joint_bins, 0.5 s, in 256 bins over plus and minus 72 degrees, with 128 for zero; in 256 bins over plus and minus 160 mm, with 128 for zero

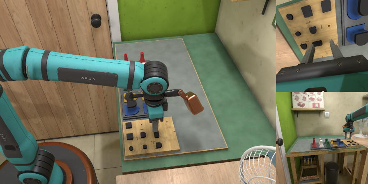R joints 5 -5 106 1 79 -7, 597 -45 74, 0 1 -100, -2 100 1, 47. Base. Camera 520 -623 823, 3 70 -71, 100 -8 -4

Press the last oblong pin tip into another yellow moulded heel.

130 129 129 128 126 126 108 128 128 128
